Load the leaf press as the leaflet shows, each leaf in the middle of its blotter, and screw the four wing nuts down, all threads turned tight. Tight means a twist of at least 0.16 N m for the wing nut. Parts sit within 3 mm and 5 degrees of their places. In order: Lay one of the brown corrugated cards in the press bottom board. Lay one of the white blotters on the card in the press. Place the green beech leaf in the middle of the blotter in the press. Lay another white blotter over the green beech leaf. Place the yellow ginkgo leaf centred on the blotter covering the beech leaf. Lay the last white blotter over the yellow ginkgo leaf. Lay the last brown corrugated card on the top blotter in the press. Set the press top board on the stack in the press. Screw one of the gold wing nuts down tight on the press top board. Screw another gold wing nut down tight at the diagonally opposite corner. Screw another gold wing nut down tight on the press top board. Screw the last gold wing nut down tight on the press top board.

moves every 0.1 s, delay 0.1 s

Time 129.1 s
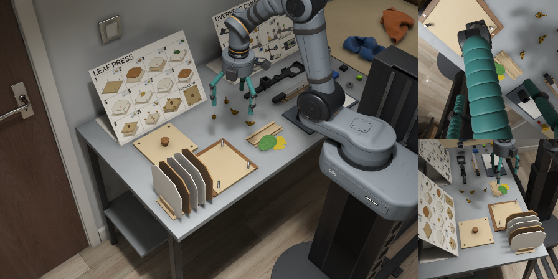C545 R524755542500600499435500576128e561645512

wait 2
R500500499 B500500499
R499500498 B500500497
R499500497500499500500 B500500496
R498500497 B501500495
R498500496500499500500 B501500494
R497500495500498500500 B501500493
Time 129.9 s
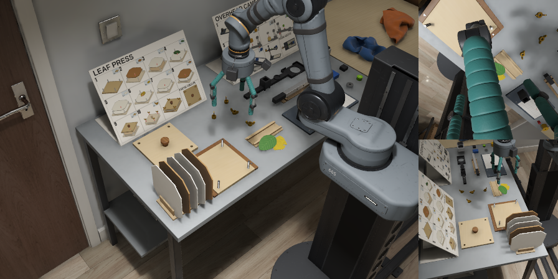C545 R524755542500600499435500576128e561645512

R497500495500498500500 B500500492
R497500494500498500500 B500500491
R497500493500498500500 B501500490
R496500492500498500500 B501500488
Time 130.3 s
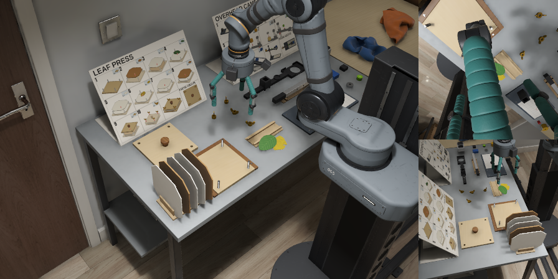C545 R524755542500600500435500576128e561645512

R495500492500497500500 B501500487
R495500492500497500500 B501500486
R496500491500497500500 B502500485
R495500490500497500500 B502500484
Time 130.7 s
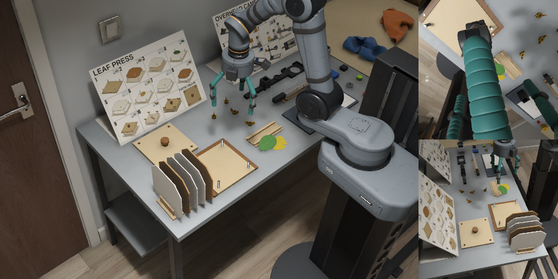C545 R524755542500600500435500576128e561644513

R494500489500497500500 B501500484
R494500489500497500500 B501500483
R494500489500496500500 B501500482
R494500488500496500500 B502501481
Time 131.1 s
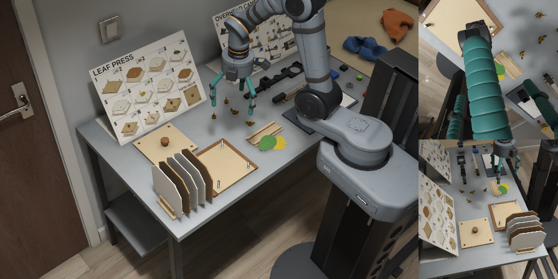C545 R524755542500600500435500576128e561644513

R493500487500496500500 B502501480
R493500486499496500500 B502500479
R493500487499496500500 B502500478
R493500488500496500500 B502500478
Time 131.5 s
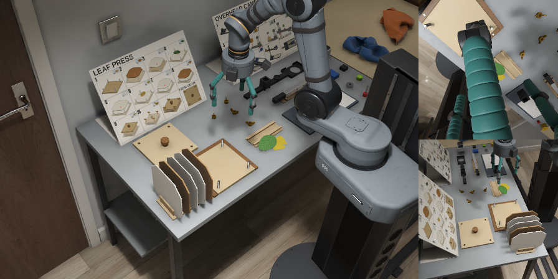C545 R524755541500600499435501576128e561644513

R493500486500495500500 B502500478
R492500485500495500500 B502501477
R492500485500496500500 B502501476
R492500485500496500500 B502500476
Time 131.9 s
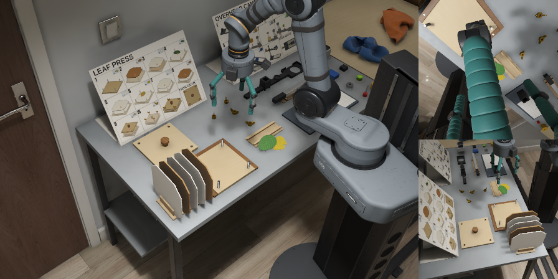C545 R524755542500600500435501576128e561644513

R492500485500495500500 B502500476
R492500485500495500500 B502501475
R492500485500495500500 B502501475
R492500485500495500500 B502500475
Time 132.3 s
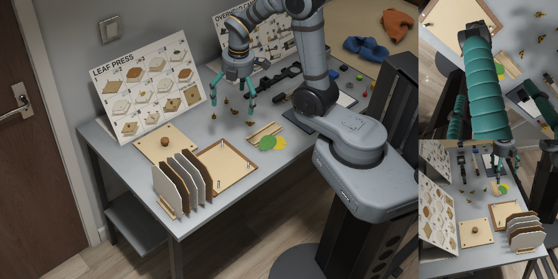C545 R524755542500600500435500576128e561643514

R491501485499495500500 B502501475
R491501485499495500500 B502501475
R492500484500495501500 B502500475
R491500484500495501500 B502501475
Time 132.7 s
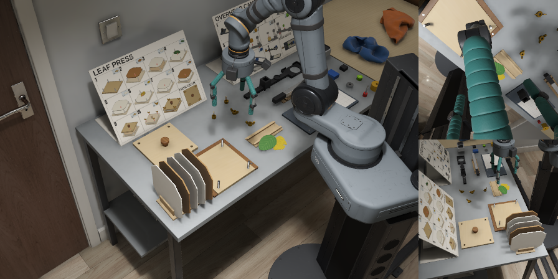C545 R524755542500600499435501576128e561643515

R491500485500495500500 B502501475
R491499485500495500500 B502501475
R491500485500495500500 B502501475
R492500485500495500500 B502501475
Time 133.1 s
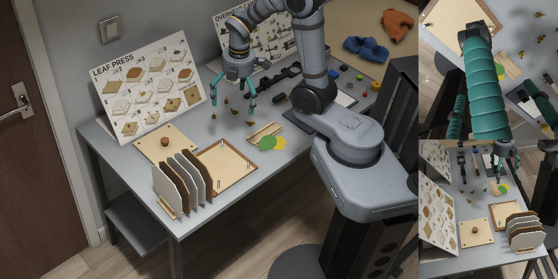C545 R524755542500600500435500576128e561643515

R492500486499495500500 B502501476
R492500486499496500500 B502501476
R491500486500496500500 B502501476
R492500486500495500500 B502501477
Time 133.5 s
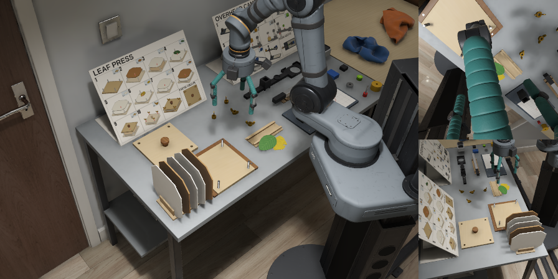C545 R524755542500600499435501576128e561643516

R492500486500495500500 B501501478
R492500487500496500500 B501501479
R493500488500496500500 B502501479
R493500488500496500500 B502501479
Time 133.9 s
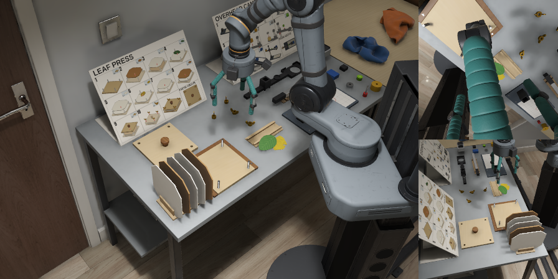C545 R524755542500600500435500576128e561643516

R492500488500496500500 B501501480
R493500489500497500500 B501501481
R494500490499497500500 B501501482
R494500490499496500500 B501501483
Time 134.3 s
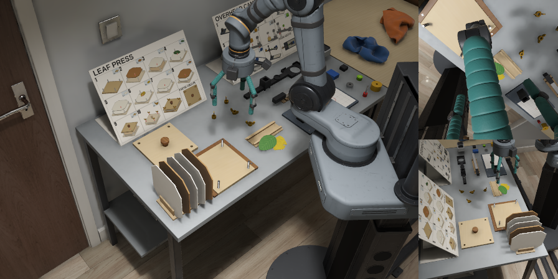C545 R525755542500600500436500577128e561642517

R494500490500496500500 B501501484
R494500491500497500500 B501501485
R495500492500498500500 B501501485
R495500493500498500500 B501501486
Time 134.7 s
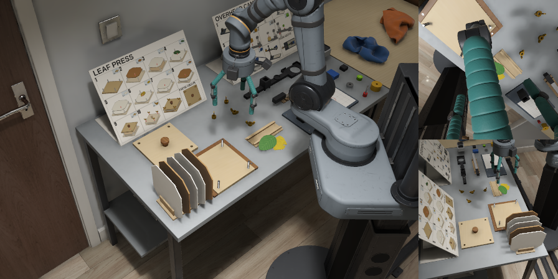C545 R525755542500600499435501576128e562642517

R495500493500497500500 B501501488
R496500493 B501500489
R496500494500498500500 B501500490
R496500495 B500501491
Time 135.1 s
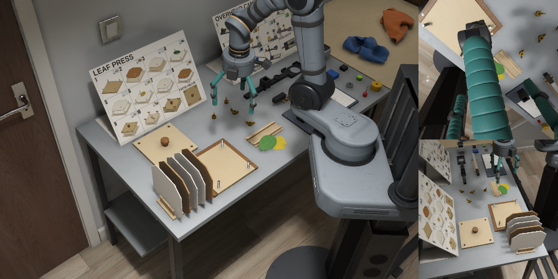C545 R525755543500600500436501577128e562642517

R497500496500498500500 B500501492
R498500495 B501500493
R498500497 B501500494
R498500498500499500500 B500500495
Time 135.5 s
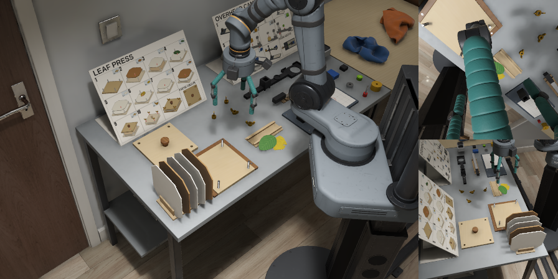C545 R525755543500600500436501577128e562642517

R499500498
B500500498
hold
R499500500
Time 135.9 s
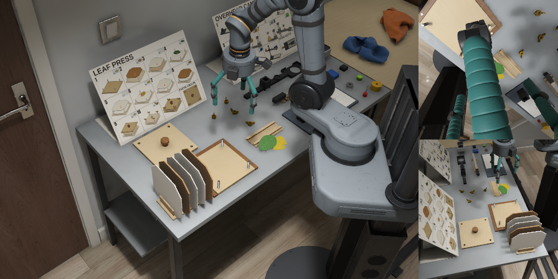C545 R525755543500600500436500577128e562642518

hold
hold
hold
hold
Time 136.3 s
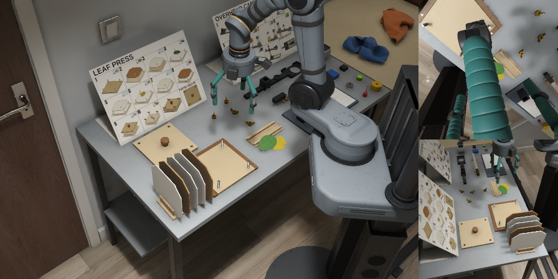C545 R525755543500600500436500577128e562642517

R494502492500508500460
R488503482500518500460
R480505471500528500460
R475507463500536500460
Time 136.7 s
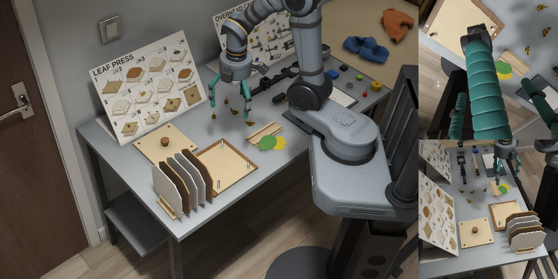C545 R520756536500600500456501590113e558642514

R472508457500541500460
R470507455500544501460
R469508454500546501460
R469508455500546501460
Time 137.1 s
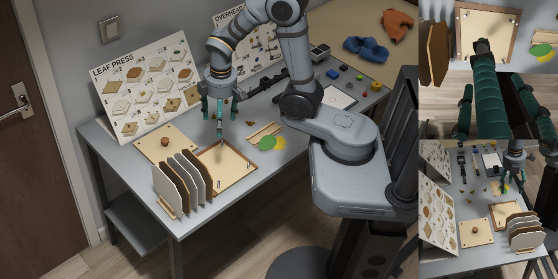C545 R509759520500600500510500599082e549643506

R470508456500545501460
R472507459500542501460
R478506467500534501465
R484505476500525501500
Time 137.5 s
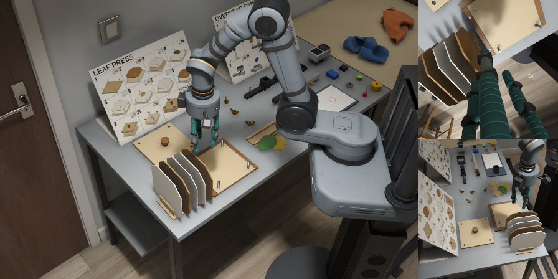C545 R496763502500600500568500574045e537645494

R492503488500514501500
hold
hold
R500499500
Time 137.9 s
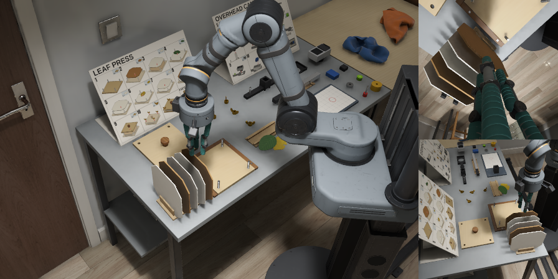C545 R493764497500600501580500561024e533646489

hold
hold
hold
hold
Re504504501
